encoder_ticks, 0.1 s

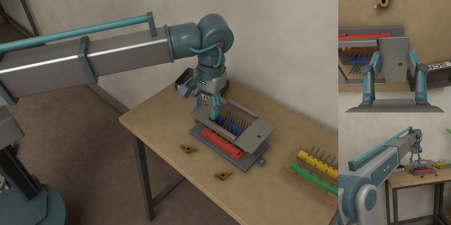R joints -53 97 168 153 0 -98 -39, 518 617 94, -1 0 -100, -100 -2 1, 51. Torso joints 530. Base. Camera 830 180 609, -52 48 -71, 70 71 -2
1448,3157,168,153,2053,938,1610,51,530,0,0,2048

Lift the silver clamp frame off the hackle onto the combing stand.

1445,3189,162,148,2046,910,1510,42,530,0,0,2048
